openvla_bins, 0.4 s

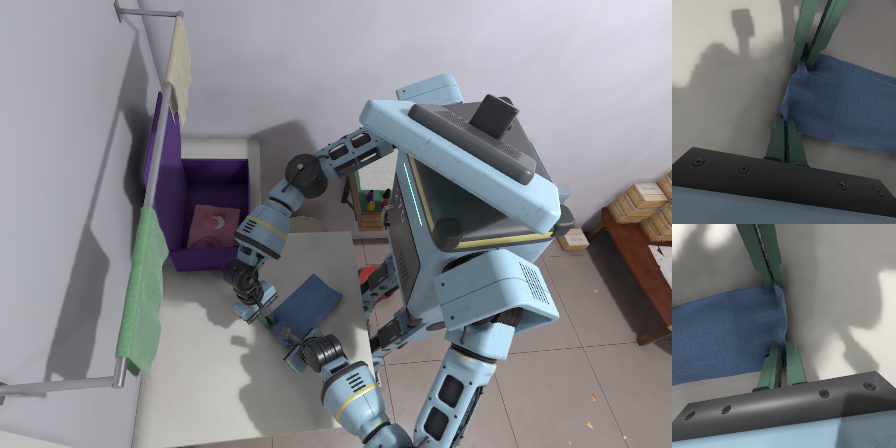R -192 282 1145, 24 73 63, -65 61 -46, 9. L -119 346 1115, -44 21 87, 64 -61 47, 2. Base. Camera 1139, 13 -55 -82

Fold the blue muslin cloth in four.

129 126 128 128 128 128 15 129 127 128 128 128 128 6 128 128 128
